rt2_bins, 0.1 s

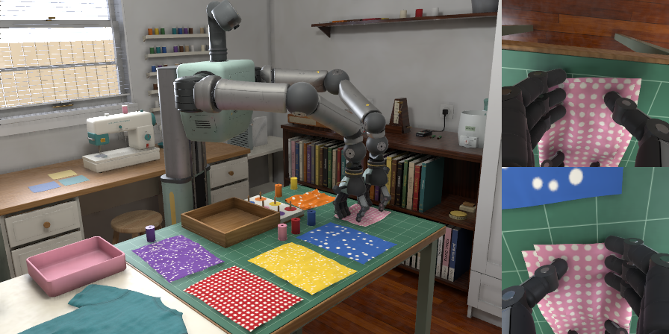R 537 12 18, -2 0 -100, -90 43 2, 40, tips 0 -29 144, 23 29 146, 0 29 146, -23 29 146. L 597 135 19, -1 0 -100, 91 -42 -1, 42, tips 0 30 145, 23 -29 147, 0 -29 147, -23 -29 147. Base. Camera 796 -1494 624, -37 89 -27, 92 38 -4

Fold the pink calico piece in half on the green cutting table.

0 130 127 128 128 128 128 168 128 128 128 128 128 128 128 128 128 128 128 128 129 127 128 128 128 128 169 128 128 128 128 128 128 128 128 128 128 128 128 128 128 128
